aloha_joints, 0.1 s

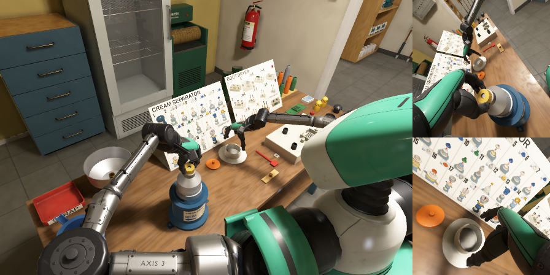R joints 94 25 -105 64 75 -39 30, 697 -94 812, 0 0 -100, 94 34 0, 96, tips 15 -9 124, 24 102 125, 7 102 125, -10 41 66, -22 39 59. L joints 132 79 -117 121 111 -58 -24, 453 219 989, 0 1 -100, -50 86 1, 27, tips 15 -27 124, 24 -70 125, 6 -69 124, -10 -42 57, -22 -41 51. Torso joints 220. Camera -80 401 1586, 70 -31 -64, -36 -93 6
[2.311, 1.385, -2.034, 2.106, 1.940, -1.010, -0.412, 0.28, 0.015, -0.027, 0.124, 0.024, -0.070, 0.125, 0.006, -0.069, 0.124, -0.010, -0.042, 0.057, -0.022, -0.041, 0.051, 1.645, 0.442, -1.828, 1.125, 1.307, -0.676, 0.527, 1.00, 0.015, -0.009, 0.124, 0.024, 0.102, 0.125, 0.007, 0.102, 0.125, -0.010, 0.041, 0.066, -0.022, 0.039, 0.059, 0.220]

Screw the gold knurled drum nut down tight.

[2.190, 1.249, -1.953, 1.895, 2.254, -1.203, -1.026, 0.13, 0.015, -0.035, 0.122, 0.023, -0.063, 0.124, 0.006, -0.065, 0.123, -0.010, -0.043, 0.056, -0.021, -0.041, 0.051, 1.645, 0.442, -1.829, 1.127, 1.305, -0.676, 0.529, 0.99, 0.015, -0.009, 0.124, 0.024, 0.102, 0.125, 0.006, 0.103, 0.125, -0.010, 0.040, 0.066, -0.021, 0.040, 0.058, 0.220]
